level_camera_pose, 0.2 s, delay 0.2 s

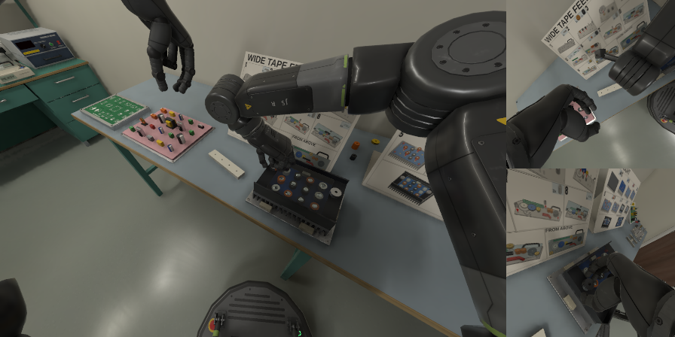R 54 362 314, 0 100 0, 99 0 -13, 31, tips 15 24 124, 24 70 126, 6 70 125, -10 40 67, -21 39 60. L -166 153 349, -25 91 -34, -45 -42 -79, 23, tips 15 -28 124, 23 -66 125, 7 -66 126, -10 -41 66, -21 -40 59. Base. Head 4 42. Camera 455, -1 77 64, 100 1 0
R514591329500600500599500487031t500500500i500500500m500500500r500500500l500500500 L458538337475591466455458421023t500500500i500500500m500500500r500500500l500500500 B500500500 E500500

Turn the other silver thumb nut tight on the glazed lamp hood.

R514590328500600499575500567031t499500500 L458538337474591466455458421023m500500499
